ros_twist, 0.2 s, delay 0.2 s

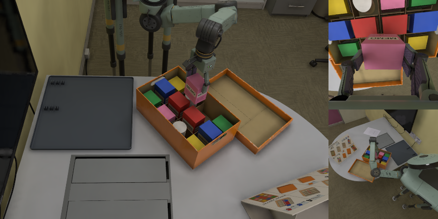R 702 8 239, 0 0 -100, -98 -20 0, 76. Base. Camera 1389 -469 1098, -55 28 -79, 37 93 6

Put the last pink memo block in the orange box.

twist: {linear: {x: 0.051, y: 0.059, z: 0.000}, angular: {x: 0.00, y: -0.01, z: 0.10}}
gripper: {position: 0.071}
cmd_vel: {linear: {x: 0.000, y: 0.000}, angular: {z: 0.00}}
